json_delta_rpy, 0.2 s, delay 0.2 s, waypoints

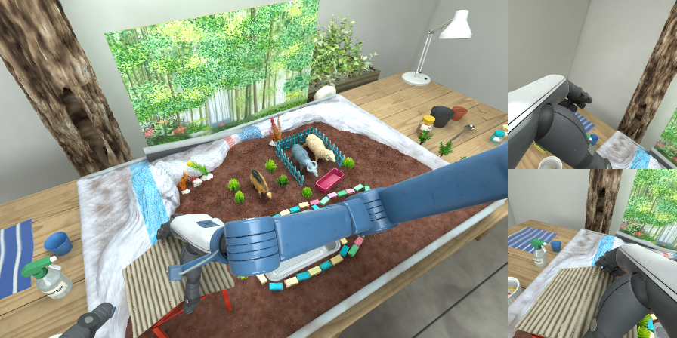R 761 -38 184, 36 29 -89, 70 -71 5, 136, tips 21 -24 169, 31 160 171, 6 155 174, -17 156 169, -40 148 145. L 808 141 407, 38 -79 -48, -92 -27 -29, 136, tips 21 15 175, 30 -148 177, 6 -149 178, -18 -150 173, -40 -147 146. Camera 496 172 763, 23 -68 -70, -96 -29 -3

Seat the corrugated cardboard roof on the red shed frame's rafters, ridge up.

{"right": {"position": {"x": -0.5, "y": -0.6, "z": -14.4}, "rotation": {"roll": 0.1, "pitch": -0.3, "yaw": 0.0}, "thumb": {"thumb_x": -3.0, "thumb_y": 6.0, "thumb_z": 1.0}, "index": {"index_x": -1.2, "index_y": -12.9, "index_z": 4.4}, "middle": {"middle_x": 0.3, "middle_y": -3.2, "middle_z": 0.5}, "ring": {"ring_x": 1.0, "ring_y": -4.0, "ring_z": 1.0}, "little": {"little_x": 0.0, "little_y": 0.3, "little_z": 0.5}}, "left": {"position": {"x": 0.0, "y": -1.1, "z": 0.4}, "rotation": {"roll": 0.0, "pitch": -0.1, "yaw": 0.0}}}
